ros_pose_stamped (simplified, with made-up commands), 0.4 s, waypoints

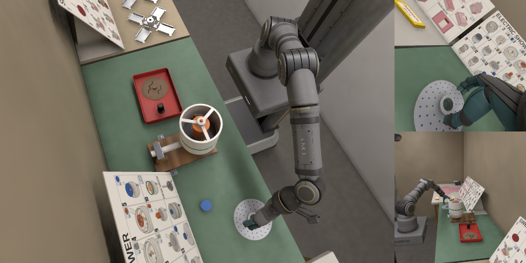R 353 518 47, 0 -1 -100, 99 15 0, 55, tips 13 5 104, 20 73 106, 6 73 105. Base. Camera 575 450 804, -19 -33 -92, -93 37 5
pose: {position: {x: 0.3531, y: 0.5181, z: 0.0466}, orientation: {x: 0.652, y: 0.758, z: -0.004, w: 0.002}}
gripper: {position: 0.0550}
thumb: {thumb_x: 0.0127, thumb_y: 0.0054, thumb_z: 0.1044}
index: {index_x: 0.0203, index_y: 0.0732, index_z: 0.1056}
middle: {middle_x: 0.0055, middle_y: 0.0730, middle_z: 0.1052}
base: {forward: 0.0000, left: 0.0000, turn_left: 0.000}

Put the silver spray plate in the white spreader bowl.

pose: {position: {x: 0.3537, y: 0.5196, z: 0.0358}, orientation: {x: 0.651, y: 0.759, z: -0.001, w: 0.001}}
gripper: {position: 0.0553}
thumb: {thumb_x: 0.0128, thumb_y: 0.0054, thumb_z: 0.1044}
index: {index_x: 0.0204, index_y: 0.0733, index_z: 0.1056}
middle: {middle_x: 0.0055, middle_y: 0.0738, middle_z: 0.1057}
base: {forward: 0.0001, left: 0.0002, turn_left: 0.000}
